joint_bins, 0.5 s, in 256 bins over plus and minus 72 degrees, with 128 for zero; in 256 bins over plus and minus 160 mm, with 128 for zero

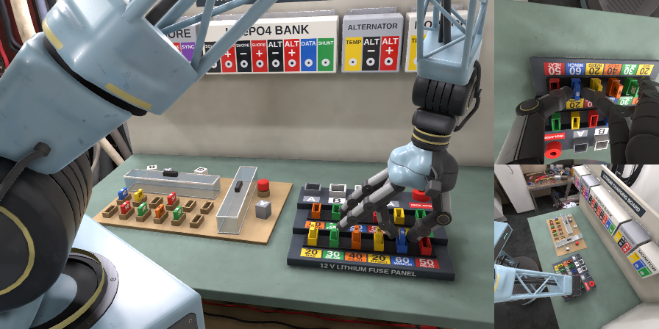R joints 36 45 32 108 -25 41 -112, 661 -99 67, -8 12 -99, -51 85 14, 14, tips 0 -19 175, 30 113 167, 0 18 178, -30 112 167. Torso joints 495. Camera -12 -388 527, 63 66 -41, 70 -71 -6

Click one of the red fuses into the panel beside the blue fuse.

125 121 131 134 131 128 134 25 128 128 128 128 134 123 128 128 128 128 134 124 128
